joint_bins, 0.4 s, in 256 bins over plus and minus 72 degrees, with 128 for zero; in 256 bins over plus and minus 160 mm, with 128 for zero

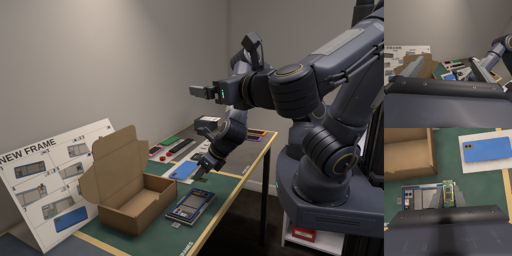R joints -34 62 24 95 96 -66 121, 451 116 91, 56 -15 -81, -25 -97 1, 25. L joints 28 -15 -20 111 67 88 75, 349 315 448, 69 -72 -7, -71 -70 10, 110. Torso joints 555. Camera 243 918 549, 26 -91 -32, -97 -26 -4

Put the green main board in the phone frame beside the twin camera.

117 150 128 93 132 122 117 51 128 128 128 128 128 128 128 255 128
